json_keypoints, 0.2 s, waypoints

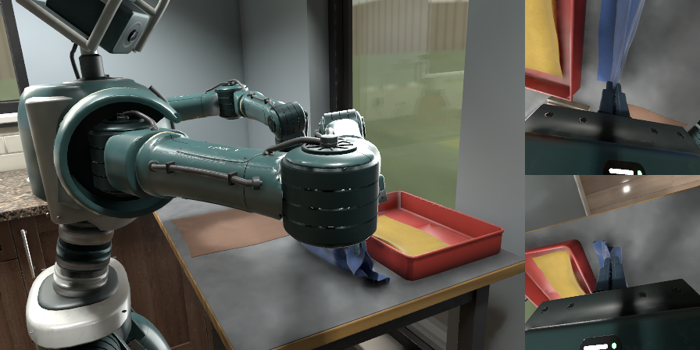R 406 -255 82, 14 0 -99, -99 -2 -14, 2. L 401 -71 82, 15 1 -99, -99 -2 -15, 2. Base. Camera 10 -812 406, 36 89 -27, 92 -39 -6
{"right": {"points": [388.6, -255.6, 200.9, 416.7, -255.0, 83.7, 394.7, -255.4, 80.5]}, "left": {"points": [382.5, -71.9, 200.4, 389.7, -71.4, 80.1, 411.7, -70.9, 83.5]}, "base": [0.0, 0.0, 0.000]}

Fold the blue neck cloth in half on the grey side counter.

{"right": {"points": [374.7, -256.2, 188.8, 401.7, -255.6, 71.5, 381.9, -255.9, 68.6]}, "left": {"points": [369.1, -71.6, 187.4, 377.4, -71.0, 67.3, 397.2, -70.6, 70.3]}}
